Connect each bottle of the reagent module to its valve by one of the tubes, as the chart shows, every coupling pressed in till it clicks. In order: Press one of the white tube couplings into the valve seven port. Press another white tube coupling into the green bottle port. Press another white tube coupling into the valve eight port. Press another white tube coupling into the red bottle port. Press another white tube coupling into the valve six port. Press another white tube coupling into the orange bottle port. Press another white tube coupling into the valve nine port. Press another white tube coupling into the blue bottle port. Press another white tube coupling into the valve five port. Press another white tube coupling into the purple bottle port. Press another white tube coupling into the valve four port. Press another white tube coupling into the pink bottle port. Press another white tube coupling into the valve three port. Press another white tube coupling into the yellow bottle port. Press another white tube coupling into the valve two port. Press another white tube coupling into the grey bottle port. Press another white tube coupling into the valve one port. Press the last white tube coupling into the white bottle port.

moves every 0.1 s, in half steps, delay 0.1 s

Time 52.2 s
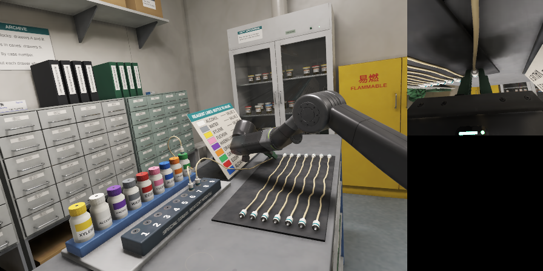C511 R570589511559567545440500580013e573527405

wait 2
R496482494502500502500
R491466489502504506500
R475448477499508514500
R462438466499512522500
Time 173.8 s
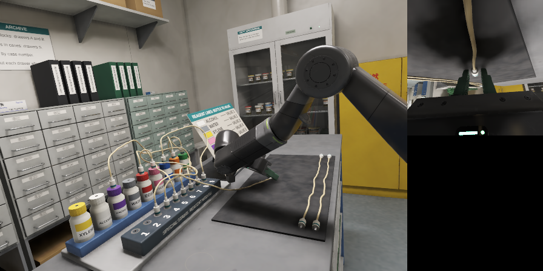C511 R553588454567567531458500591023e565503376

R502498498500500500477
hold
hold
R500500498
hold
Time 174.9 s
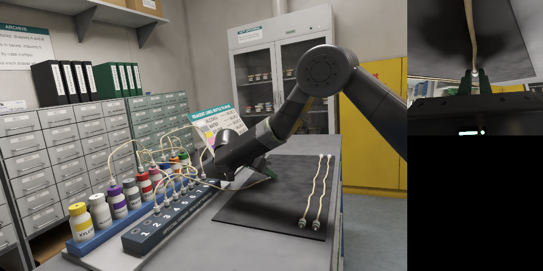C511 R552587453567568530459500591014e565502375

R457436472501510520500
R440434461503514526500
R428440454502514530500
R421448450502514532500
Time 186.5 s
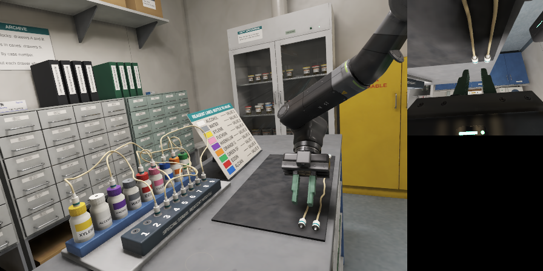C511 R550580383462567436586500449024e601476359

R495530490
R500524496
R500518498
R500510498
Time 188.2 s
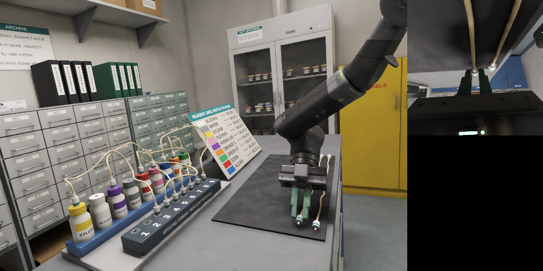C511 R546585380464569438588503452013e598477359

R462458498528480505500
R454462500530478508500
R448466499530478510500
R446470499532478510500
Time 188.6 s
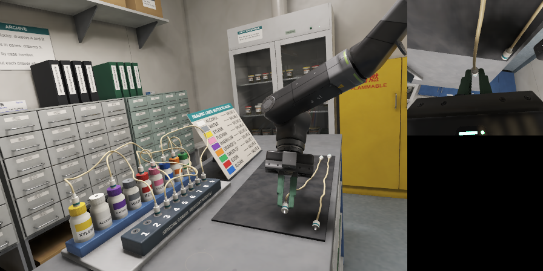C511 R539578380469578447593514466013e599474350

R444474499532478508500
R442476501532478508500
R440480501532480508500
R440480501532480508500
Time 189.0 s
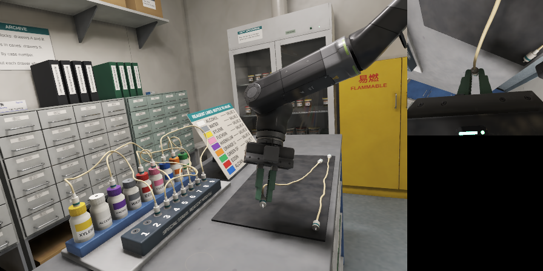C511 R525571380472588463596527490013e598473344

R440482501530478508500
R440484501530478510500
R438486503532478510500
R438486503532478508500
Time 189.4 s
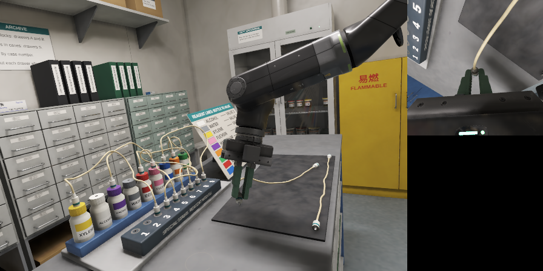C511 R511568380471593479594532512013e595473340

R436486503532478508500
R436488503532478508500
R436490503532478510500
R436492503530478510500
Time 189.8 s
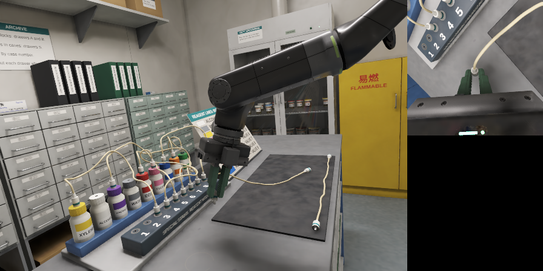C511 R499566381468595494589532533013e590474338

R436492503530478508500
R436494505532478508500
R436496505532478510500
R436496505532478510500
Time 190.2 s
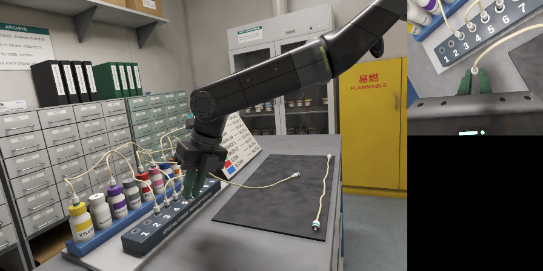C511 R482564382462592512579526556013e583477336

R436500505532478510500
R436504507532478510500
R438508507532478508500
R439512509530480508500
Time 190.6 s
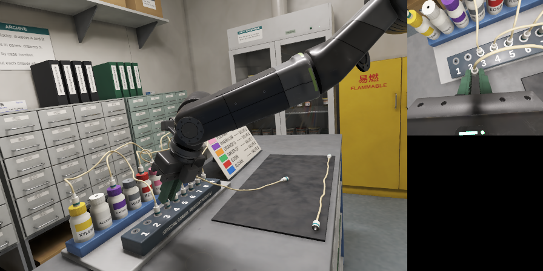C511 R468565383453585525566515573013e575480335

R447516509528482507500
R457520510526482507500
R474518509518486507500
R486514507512492505500
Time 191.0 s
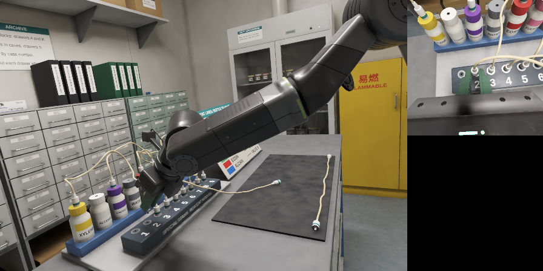C511 R457569385445576534555502584013e567485335

R496506504506496502500
hold
hold
hold
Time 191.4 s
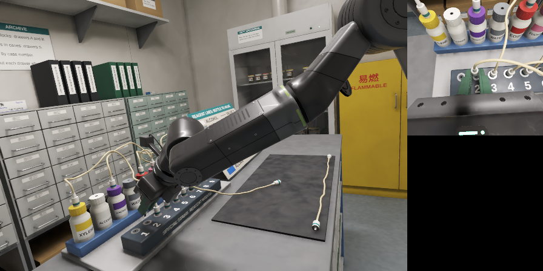C511 R455571385443574535552500585013e565486335

hold
hold
hold
R504498502
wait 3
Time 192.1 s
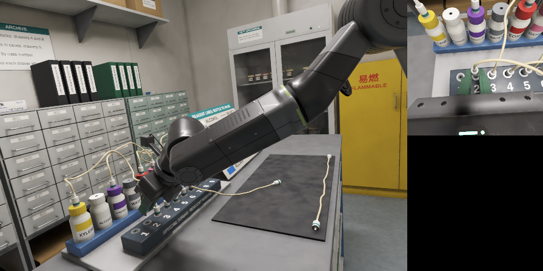C511 R455571386443574535553500585013e565486335

hold
R502510500
R502522500
R502524500
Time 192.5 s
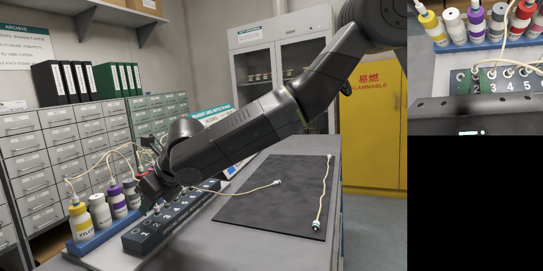C511 R455572386443574535553500585013e565486335

R502520498
R504520498
R504522498
R502526498
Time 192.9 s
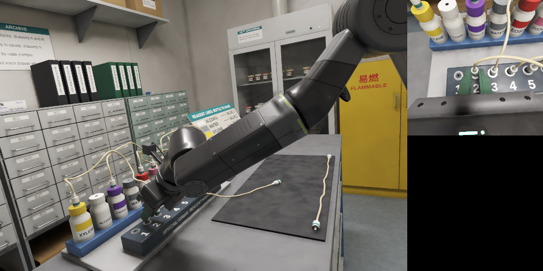C511 R455575386443574536553500585014e563487336

R502530498
R502530498
R502518498
R502508498
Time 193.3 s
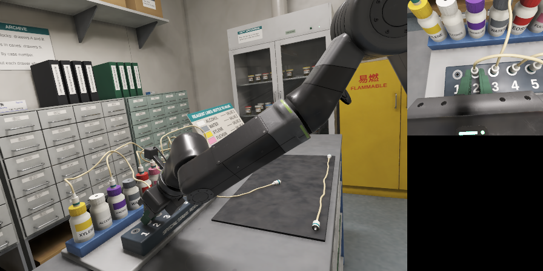C511 R455578386441573536553500585014e562488336

R502496498
R502494498
hold
hold
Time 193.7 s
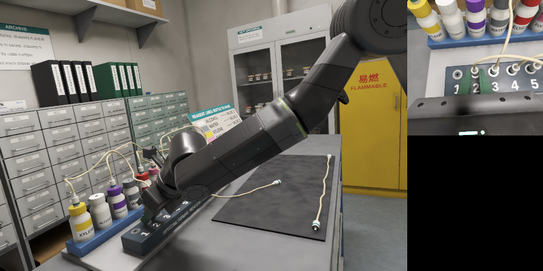C511 R455578386443574535553500585014e563488336

R502494498500500500510
hold
hold
hold
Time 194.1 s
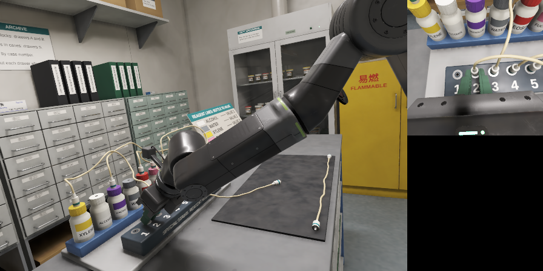C511 R455578386444575535553500585014e563488336

hold
hold
R506496500
R512488497
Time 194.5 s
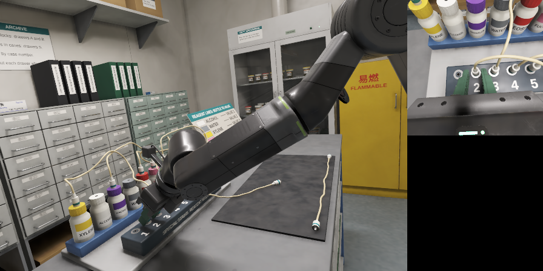C511 R455577385443574535553500585024e563488336

R526476495500498496500
R540468494499494490500
R552462499499490482500
R562464507499488472500
